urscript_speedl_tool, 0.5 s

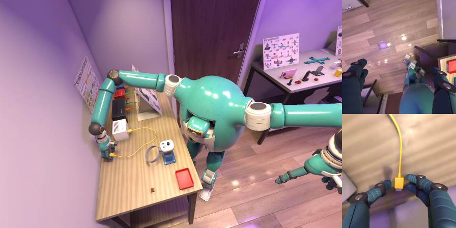R -426 811 517, 1 100 -1, -14 0 -99, 31, tips 0 -24 146, 12 24 147, -12 24 146. L 406 542 210, 0 100 0, -100 0 8, 126, tips 0 75 145, 12 -74 147, -12 -74 147. Base. Camera 837, -5 69 72, 100 7 0

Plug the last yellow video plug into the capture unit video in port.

speedl(in_tool([0.000, 0.001, 0.022, 0.00, 0.00, 0.01]), a=5) # right
rq_move(210) # right
set_thumb([0.000, 0.009, 0.000]) # right
set_index([0.000, -0.009, 0.000]) # right
set_middle([0.000, -0.009, 0.000]) # right
speedl(in_tool([0.000, 0.000, 0.000, 0.00, 0.00, 0.00]), a=5) # left
rq_move(0) # left
set_thumb([0.000, 0.000, 0.000]) # left
set_index([0.000, 0.000, 0.000]) # left
set_middle([0.000, 0.000, 0.000]) # left
set_base([0.000, 0.000, 0.000])
